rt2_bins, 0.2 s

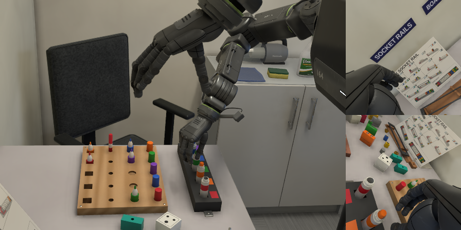R 386 -160 101, 1 1 -100, 82 57 2, 19, tips 13 24 105, 20 55 106, 6 55 105, -8 34 55, -18 33 50. L 529 266 486, 0 0 -100, -100 0 0, 81, tips 13 10 103, 18 -89 104, 3 -90 105, -11 -90 102, -24 -88 86. Base. Camera 621 836 720, -15 -89 -43, -99 13 7

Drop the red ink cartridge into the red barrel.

0 156 106 131 128 129 109 195 128 128 128 128 128 128 128 128 128 128 128 128 128 128 128 128 128 128 128 128 128 0 128 128 128 128 128 128 128 128 128 128 128 128 128 128 128 128 128 128
